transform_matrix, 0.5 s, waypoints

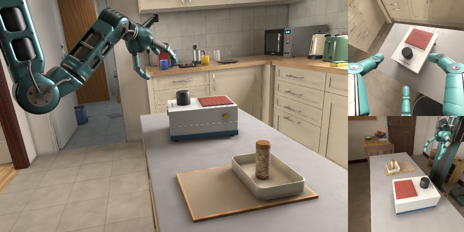R 508 45 1107, 70 7 -71, -48 -69 -54, 109, tips 0 -63 152, 54 31 152, -55 32 152. Base. Camera -52 -644 1178, 63 72 -29, 73 -68 -8
matrix: 0.529 -0.479 0.700 0.508 -0.720 -0.691 0.072 0.045 0.449 -0.542 -0.710 1.107; gripper: 0.109; thumb: 0.000 -0.063 0.152; index: 0.054 0.031 0.152; middle: -0.055 0.032 0.152
base: 0.000 0.000 0.000

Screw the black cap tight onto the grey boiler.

done
